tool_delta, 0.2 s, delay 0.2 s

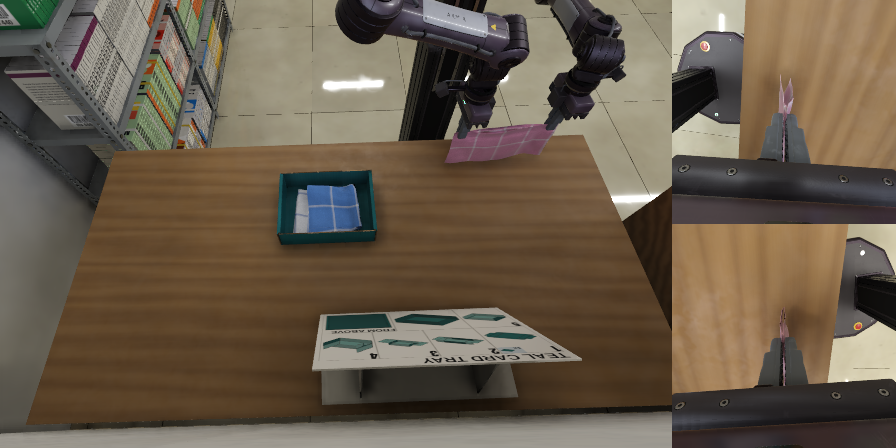R 311 731 654, 0 100 0, -10 0 99, 3. L 548 732 679, 0 100 1, 10 1 -100, 3. Base. Camera 871, -2 88 47, 100 2 0

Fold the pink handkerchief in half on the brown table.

R500500500500500500502 L500500500500500500501 B500500500
